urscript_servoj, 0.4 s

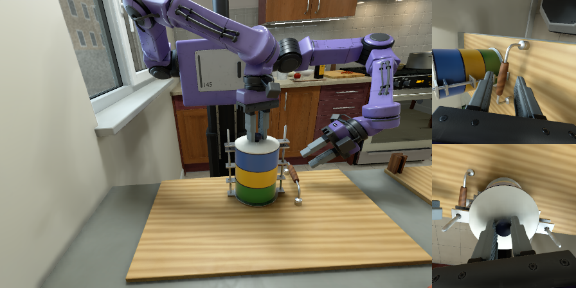R joints 128 -6 58 86 114 76 24, 431 96 204, 1 0 -100, 42 -91 1, 25. L joints 143 86 10 114 -20 -64 10, 384 259 103, -2 -79 -61, 2 61 -79, 36. Torso joints 780. Base. Camera 949 37 422, -90 -9 -42, -7 100 -6
servoj([2.2328, -0.1116, 1.0101, 1.5038, 1.9828, 1.3180, 0.4244]) # right
rq_move(188) # right
servoj([2.4966, 1.4984, 0.1831, 1.9856, -0.3548, -1.1237, 0.1824]) # left
rq_move(158) # left
set_torso([0.780])
set_base([0.000, 0.000, 0.0000])

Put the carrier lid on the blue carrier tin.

servoj([2.2354, -0.1070, 1.0109, 1.5109, 1.9827, 1.3165, 0.4266]) # right
rq_move(115) # right
servoj([2.2862, 1.3128, 0.3077, 1.9330, -0.1820, -1.0078, 0.0127]) # left
set_base([0.000, 0.000, 0.0001])
